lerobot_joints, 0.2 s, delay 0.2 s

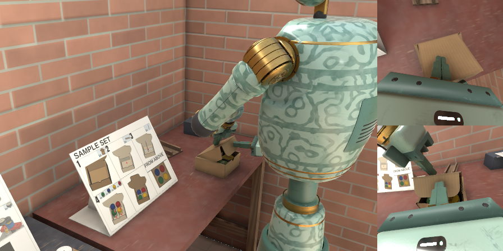R joints 35 34 -110 88 -55 -77 -26, 379 -102 126, 89 45 -10, 45 -89 0, 0. L joints 43 6 -78 82 42 -86 -92, 443 -43 134, 45 -12 -88, -24 -97 1, 0. Torso joints 487. Base. Camera -507 1050 784, 67 -65 -37, -69 -72 1
{"right_j1.pos": 35.3, "right_j2.pos": 34.3, "right_j3.pos": -110.0, "right_j4.pos": 88.0, "right_j5.pos": -55.4, "right_j6.pos": -76.9, "right_j7.pos": -25.6, "right_grip.pos": 0, "left_j1.pos": 42.8, "left_j2.pos": 6.4, "left_j3.pos": -78.5, "left_j4.pos": 82.2, "left_j5.pos": 41.9, "left_j6.pos": -86.4, "left_j7.pos": -91.9, "left_grip.pos": 0, "t1.pos": 487.3, "forward.pos": 0.0, "left.pos": 0.0, "turn_left.pos": 0.0}

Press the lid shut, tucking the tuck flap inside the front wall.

{"right_j1.pos": 34.9, "right_j2.pos": 29.9, "right_j3.pos": -111.0, "right_j4.pos": 78.9, "right_j5.pos": -56.0, "right_j6.pos": -76.8, "right_j7.pos": -20.3, "right_grip.pos": 0, "left_j1.pos": 41.9, "left_j2.pos": 5.8, "left_j3.pos": -79.4, "left_j4.pos": 81.0, "left_j5.pos": 40.3, "left_j6.pos": -84.9, "left_j7.pos": -91.6, "left_grip.pos": 5, "t1.pos": 487.5, "forward.pos": -0.1, "left.pos": 0.1, "turn_left.pos": 0.0}
